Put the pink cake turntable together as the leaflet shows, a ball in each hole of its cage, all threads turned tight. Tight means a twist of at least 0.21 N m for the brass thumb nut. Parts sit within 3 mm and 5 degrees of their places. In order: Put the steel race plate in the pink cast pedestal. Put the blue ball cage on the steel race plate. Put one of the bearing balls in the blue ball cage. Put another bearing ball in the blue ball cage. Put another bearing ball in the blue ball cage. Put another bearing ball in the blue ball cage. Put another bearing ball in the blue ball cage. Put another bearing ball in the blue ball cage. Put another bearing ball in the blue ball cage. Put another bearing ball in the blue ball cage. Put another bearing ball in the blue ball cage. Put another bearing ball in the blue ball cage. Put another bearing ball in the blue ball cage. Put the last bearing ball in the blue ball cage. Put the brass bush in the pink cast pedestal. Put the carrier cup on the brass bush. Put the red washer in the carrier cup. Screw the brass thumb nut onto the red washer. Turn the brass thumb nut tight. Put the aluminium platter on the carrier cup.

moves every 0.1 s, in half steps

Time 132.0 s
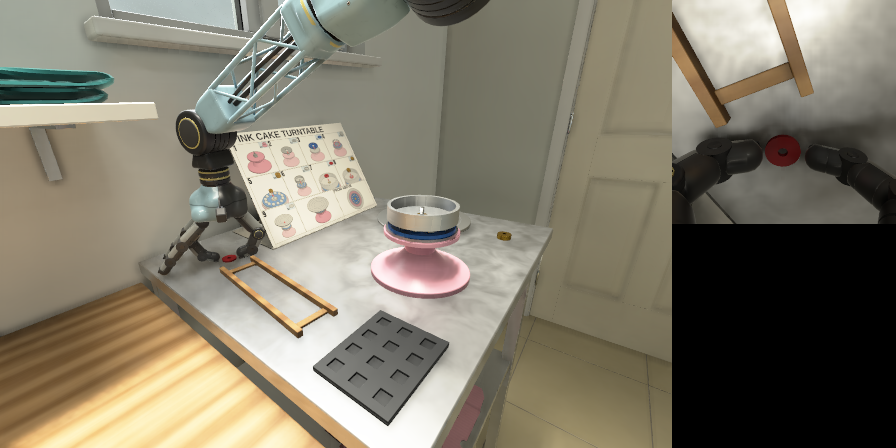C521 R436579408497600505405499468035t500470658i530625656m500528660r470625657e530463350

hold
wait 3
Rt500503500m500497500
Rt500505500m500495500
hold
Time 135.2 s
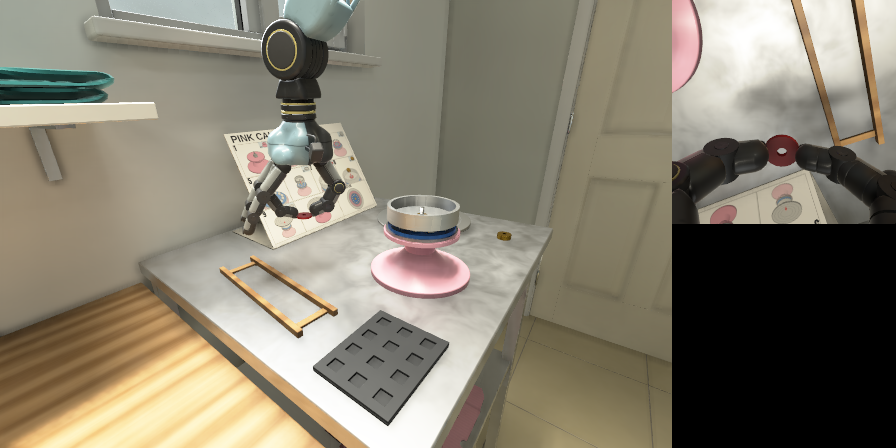C521 R485549392496600505405498468021t500475658i530606671m500520660r470606671e558400348

R596458475
R598462476
R600466480
R602470484
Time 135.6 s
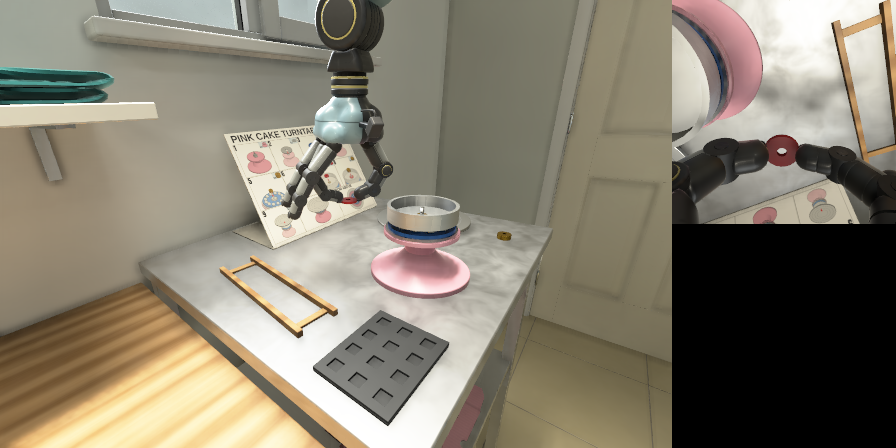C521 R507541387496600505405498468021t500475658i530606671m500520660r470606671e572385343

R602476487
R602486494
R597494500
R585500503
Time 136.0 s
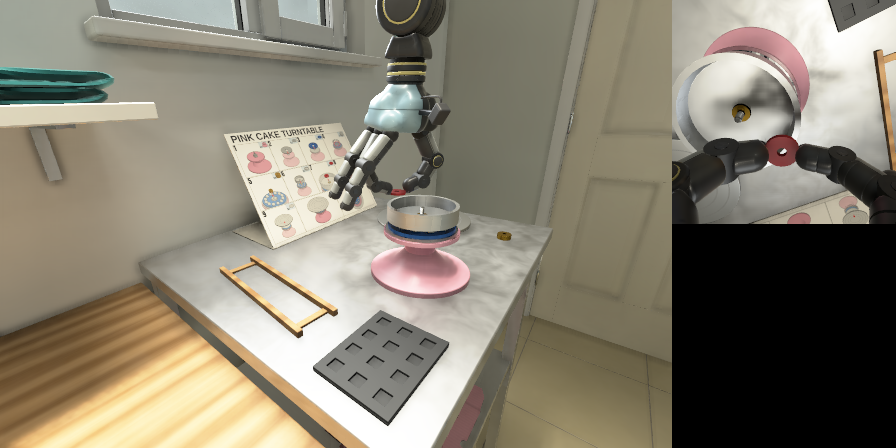C521 R528538385496600505405498467021t500475658i530606671m500520660r470606671e585376340

R568500503
R548500503
R529500502
R513500500
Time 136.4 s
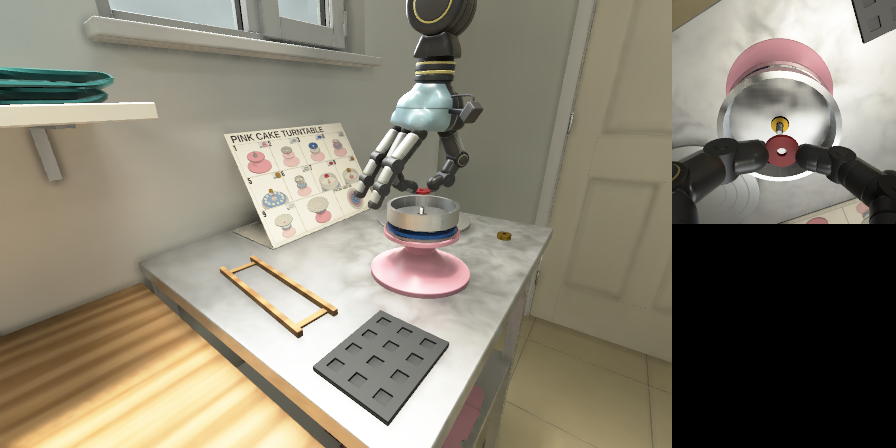C521 R538538386496600505405498468021t500475658i530606671m500520660r470606671e591373340

R503500500
hold
hold
R501512498
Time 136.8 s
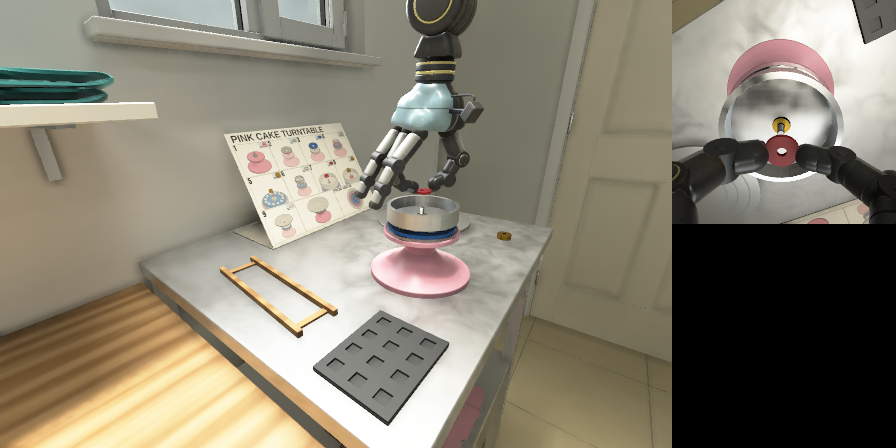C521 R538538386496600505405498468021t500475658i530606671m500520660r470606671e591373340

R502526497
R502530497
R502526497
R501518498
